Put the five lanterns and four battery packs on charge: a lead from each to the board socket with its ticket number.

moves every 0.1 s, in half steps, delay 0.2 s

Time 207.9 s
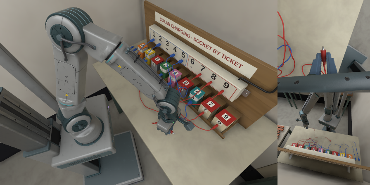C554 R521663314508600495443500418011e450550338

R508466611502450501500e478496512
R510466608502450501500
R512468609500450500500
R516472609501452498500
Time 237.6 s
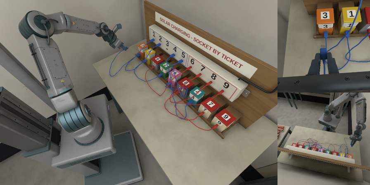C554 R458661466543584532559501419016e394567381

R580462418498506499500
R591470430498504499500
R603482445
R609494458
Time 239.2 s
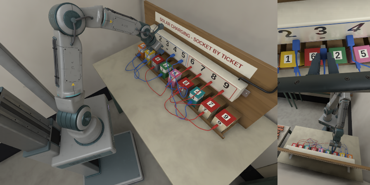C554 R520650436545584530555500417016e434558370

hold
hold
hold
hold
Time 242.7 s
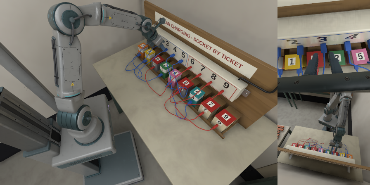C554 R520642436545584529555500416027e431556368

R410476415491500514500
R408476414491500514500
R411478413493500512500
R416480419491500511500
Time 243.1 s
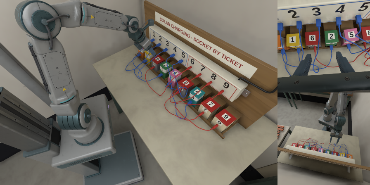C554 R502637420539589526555501416060e422547349

R424482426491500511500
R443486445493500507500
R463490465497500505500
R482494484
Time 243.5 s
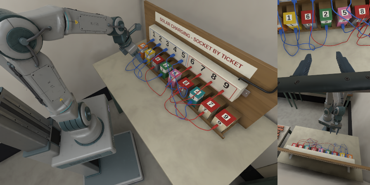C554 R484632403531593521555501416060e423542322

hold
R500500500
hold
hold
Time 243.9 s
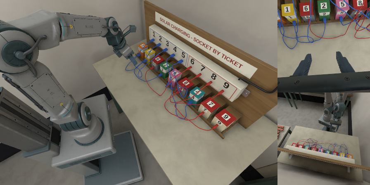C554 R479631398529594520555501417060e424543314

hold
hold
hold
hold
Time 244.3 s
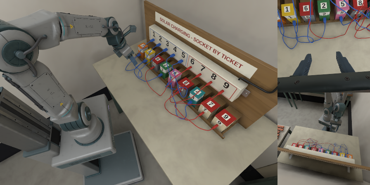C554 R479631398529594520555501416060e424543314

hold
hold
hold
hold
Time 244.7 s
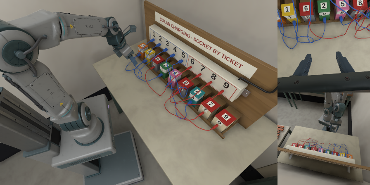C554 R479631398529594520555501416060e424543314

done
